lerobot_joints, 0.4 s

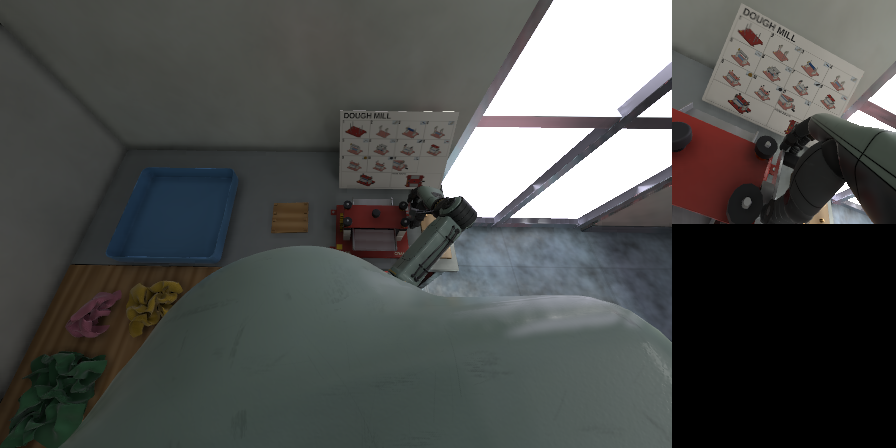R joints 64 14 92 28 -79 -31, 424 -436 900, 9 14 -99, 88 -48 1, 84, tips 18 3 149, 30 105 150, 9 108 150, -13 52 67. Torso joints 739. Base. Camera 90 -23 1699, 43 -15 -89, -34 -94 0
{"j1.pos": 64.0, "j2.pos": 13.9, "j3.pos": 91.6, "j4.pos": 27.9, "j5.pos": -78.8, "j6.pos": -31.0, "grip.pos": 73, "thumb_x.pos": 18.4, "thumb_y.pos": 3.3, "thumb_z.pos": 148.7, "index_x.pos": 30.5, "index_y.pos": 104.9, "index_z.pos": 150.1, "middle_x.pos": 8.5, "middle_y.pos": 107.6, "middle_z.pos": 149.7, "ring_x.pos": -13.4, "ring_y.pos": 52.0, "ring_z.pos": 67.0, "t1.pos": 739.1, "forward.pos": 0.0, "left.pos": 0.0, "turn_left.pos": 0.0}

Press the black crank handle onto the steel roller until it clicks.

{"j1.pos": 64.0, "j2.pos": 14.1, "j3.pos": 93.6, "j4.pos": 27.8, "j5.pos": -80.9, "j6.pos": -30.0, "grip.pos": 78, "thumb_x.pos": 19.5, "thumb_y.pos": -0.4, "thumb_z.pos": 148.7, "index_x.pos": 30.5, "index_y.pos": 110.9, "index_z.pos": 150.1, "middle_x.pos": 8.5, "middle_y.pos": 112.9, "middle_z.pos": 149.7, "ring_x.pos": -13.4, "ring_y.pos": 52.0, "ring_z.pos": 68.0, "t1.pos": 739.2, "forward.pos": 0.0, "left.pos": 0.0, "turn_left.pos": 0.0}
